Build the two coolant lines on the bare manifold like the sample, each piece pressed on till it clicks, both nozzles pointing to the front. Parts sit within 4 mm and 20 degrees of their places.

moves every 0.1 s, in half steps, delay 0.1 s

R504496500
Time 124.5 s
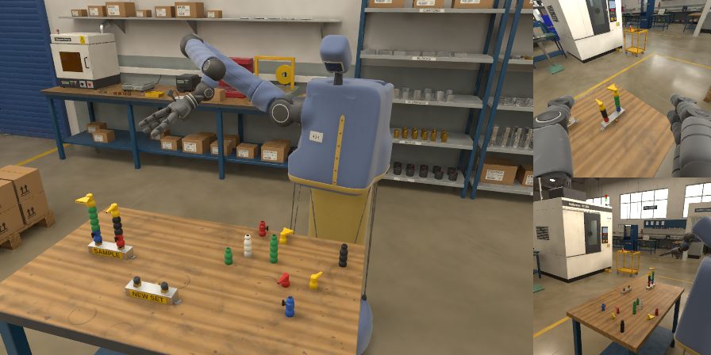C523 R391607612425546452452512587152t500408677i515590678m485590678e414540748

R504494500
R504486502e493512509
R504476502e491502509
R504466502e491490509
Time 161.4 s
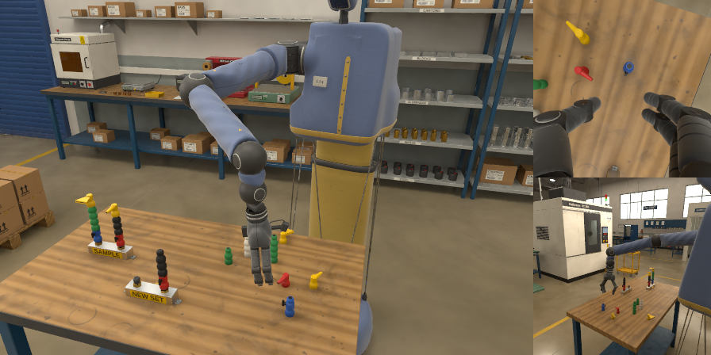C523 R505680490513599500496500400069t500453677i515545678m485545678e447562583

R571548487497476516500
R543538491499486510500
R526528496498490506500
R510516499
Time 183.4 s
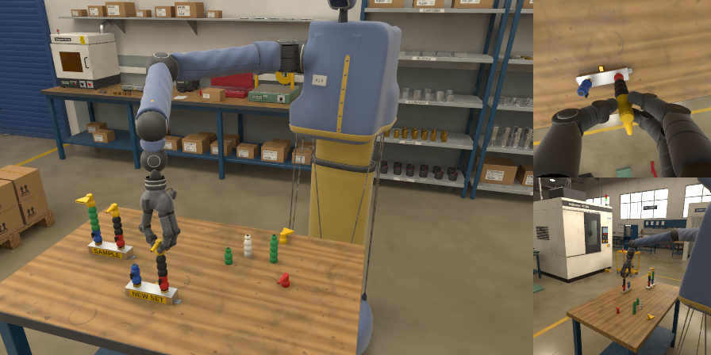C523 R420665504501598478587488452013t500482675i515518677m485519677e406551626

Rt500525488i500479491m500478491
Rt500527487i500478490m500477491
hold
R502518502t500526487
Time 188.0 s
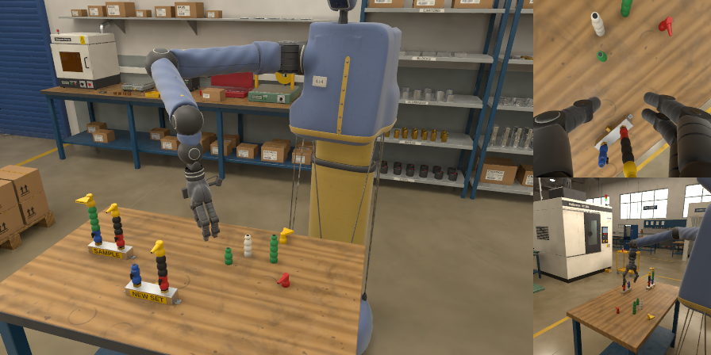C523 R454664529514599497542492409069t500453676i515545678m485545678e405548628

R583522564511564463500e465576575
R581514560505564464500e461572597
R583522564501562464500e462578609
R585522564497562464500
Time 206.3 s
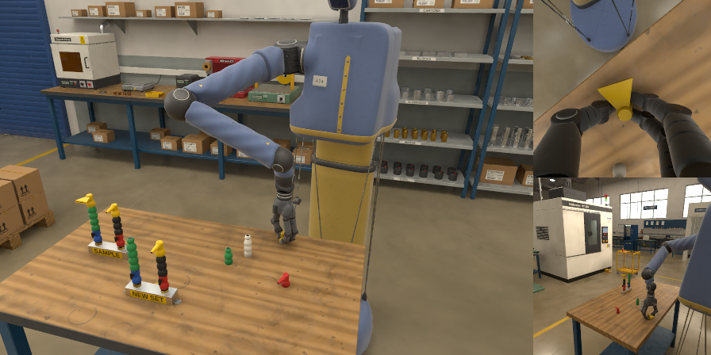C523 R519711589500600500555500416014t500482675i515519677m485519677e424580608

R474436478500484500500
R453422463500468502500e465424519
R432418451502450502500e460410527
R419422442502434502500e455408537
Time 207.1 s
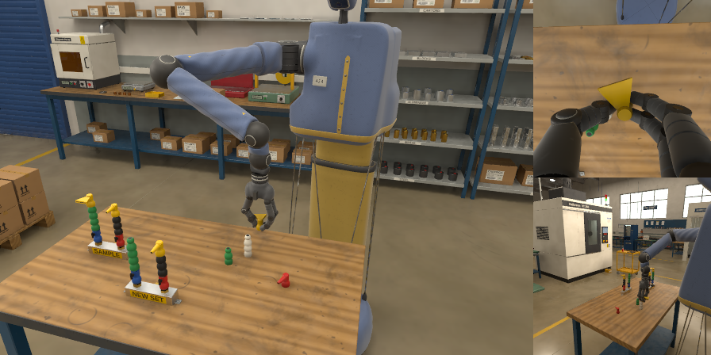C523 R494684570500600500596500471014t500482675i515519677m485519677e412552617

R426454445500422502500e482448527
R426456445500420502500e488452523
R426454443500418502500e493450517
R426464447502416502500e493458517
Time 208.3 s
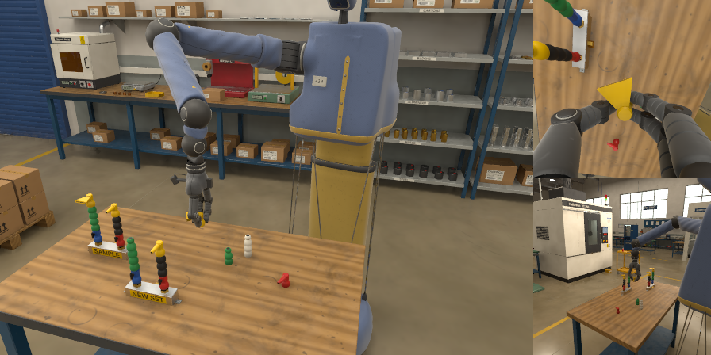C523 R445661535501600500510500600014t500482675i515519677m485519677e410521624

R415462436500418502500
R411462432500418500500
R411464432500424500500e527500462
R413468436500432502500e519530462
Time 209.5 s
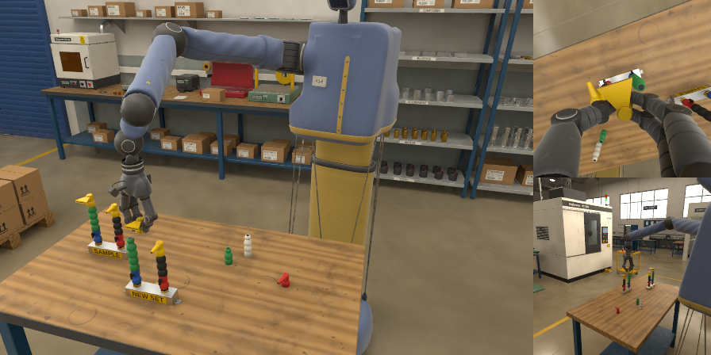C523 R408650508501600500421501561014t500482675i515519677m485519677e419524611

R502498500500500500500
R492500501
R480502503
R468504506500500498500
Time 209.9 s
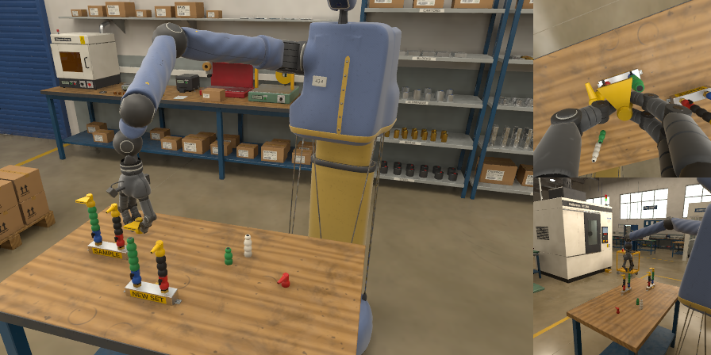C523 R406651508501600501421500561014t500482675i515519677m485519677e419525610

R464508507500498498500
R468512504
R478516502500500500500t500534481i500468484
R490518501
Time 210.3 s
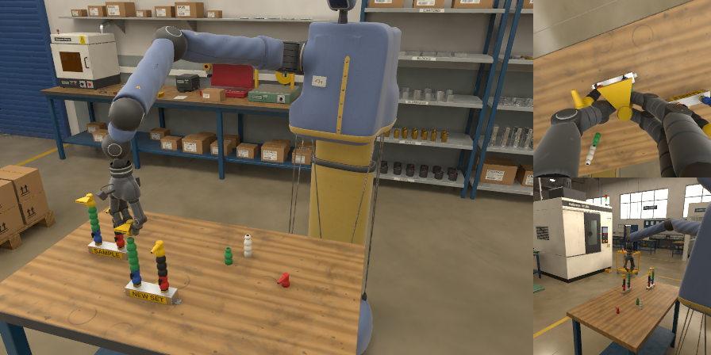C523 R399654508502600501420501561014t500482675i515519677m485519677e419527610

R500518502
R502516502
R502516504
R504516502
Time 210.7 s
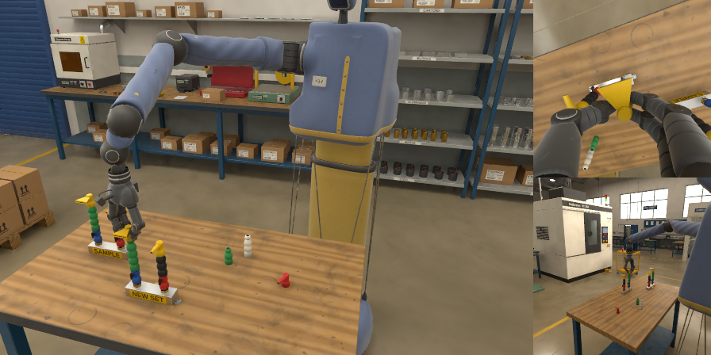C523 R398658508502600501421501561014t500482675i515519677m485518677e419530609

R504516502e507536485
R504510502
hold
hold
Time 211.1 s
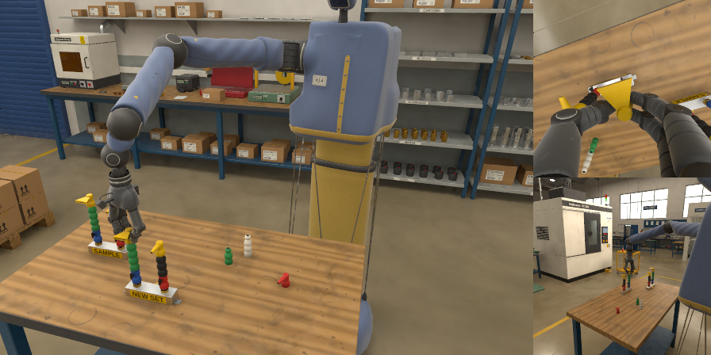C523 R398660508502600501421501561014t500482675i515519677m485518676e419533609

R502514502
R502522502
R504528502
R504528502t500536479i500470486
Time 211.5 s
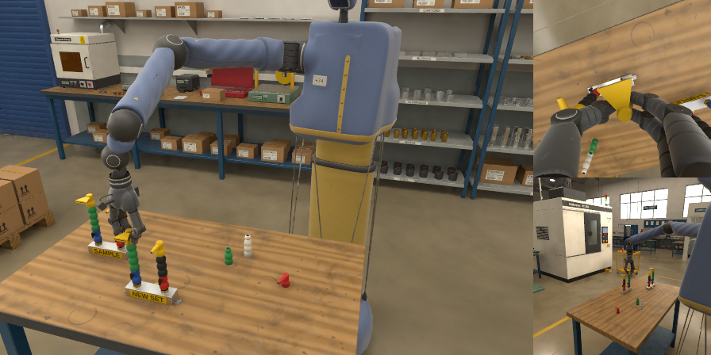C523 R398661508502600501421501561014t500482675i515519677m485518676e419534609

R502532502
R502530502
R502518502
R502506502
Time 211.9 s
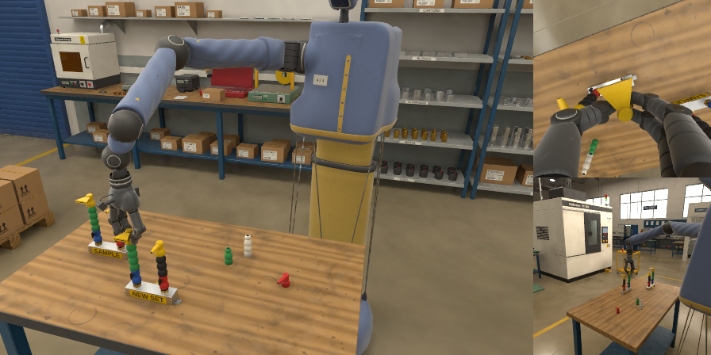C523 R398662508502600501421501561014t500483674i515519677m485519676e420535608

R502502502
hold
hold
R504500502
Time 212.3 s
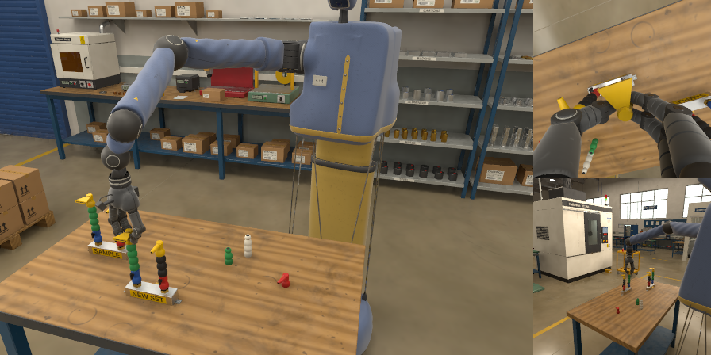C523 R398661508502600501421501561014t500483674i515519677m485519676e419534608

R504496502
hold
R502496502
hold
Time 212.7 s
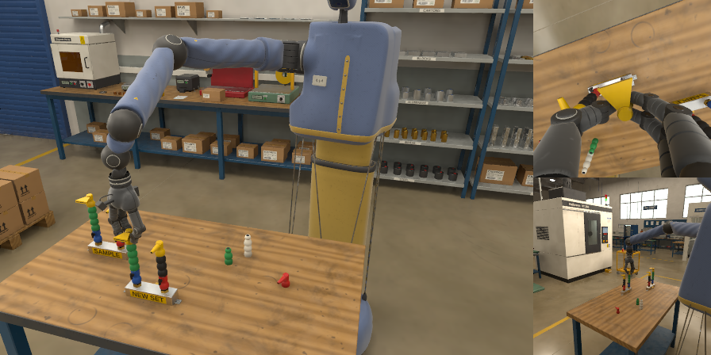C523 R398661508502600501421501561014t500483674i515519677m485519676e419534609

hold
R504498502t500519491i500484494m500485494
R504500502t500499500i500499500m500499500
Rt500499500i500501500m500501500
Rt500498500i500502500m500503500
Rt500498500i500503500m500504500
R504496502t500491500i500508500m500509500
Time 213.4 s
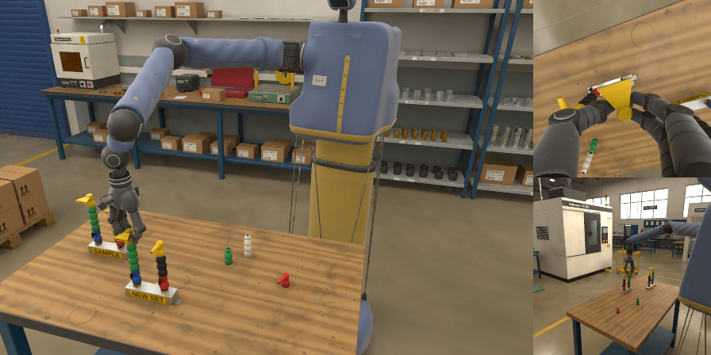C523 R398661508502600501421501561020t500479675i515522677m485521677e419534609

R504484504t500479501i500519500m500520501
R508466505t500476501i500523500m500523501
R517452515t500483501i500516500m500516501
R528446526t500492501
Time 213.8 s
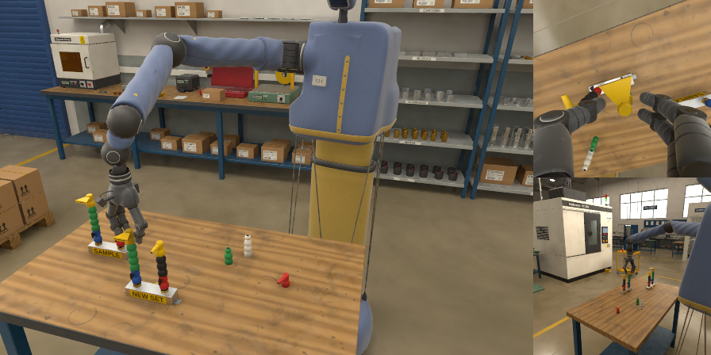C523 R398657509502600500421501561061t500458676i515541678m485541678e418532610

R543446539
R556452552
R567464561
R571474565
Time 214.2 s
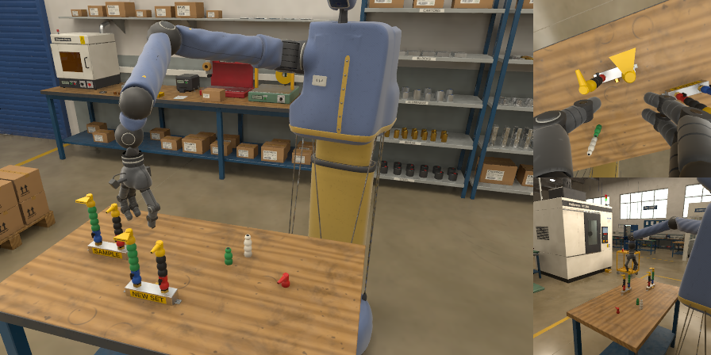C523 R407647518502600500421501561069t500453677i515545677m485545678e412523620

R569482563i500500501
R562488558
R547494541e491496519
R532496528
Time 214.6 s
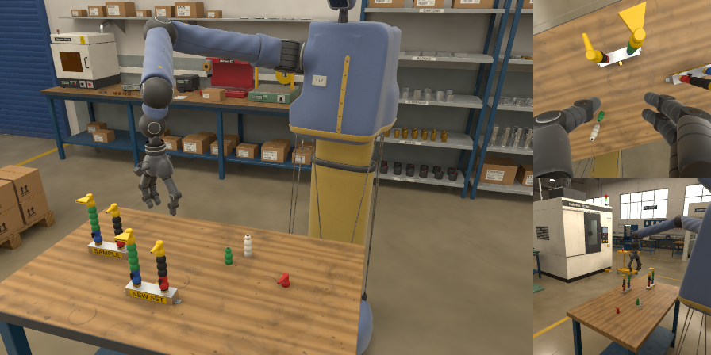C523 R420644530502600500421501561070t500453677i515545678m485545678e406520631

R517498515
hold
R504498502
hold
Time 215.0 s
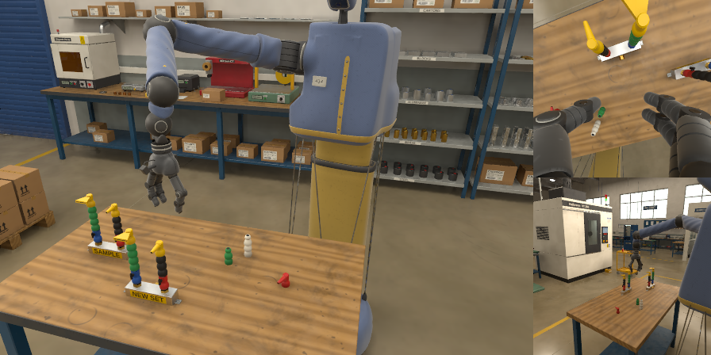C523 R423644533502600500421501561069t500453677i515545678m485545678e406519633

hold
hold
hold
R504496502
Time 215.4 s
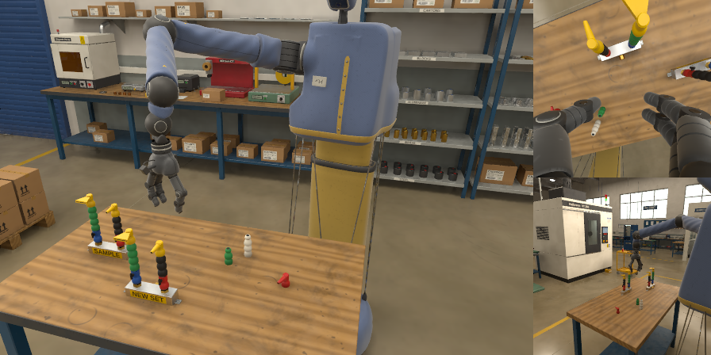C523 R423644533502600501421501561069t500453677i515545678m485545678e406519633

hold
hold
hold
hold
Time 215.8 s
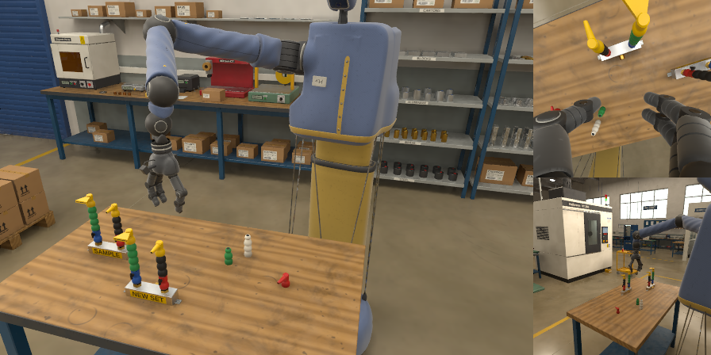C523 R423644533502600501421501561069t500453677i515545678m485545678e406519633

done
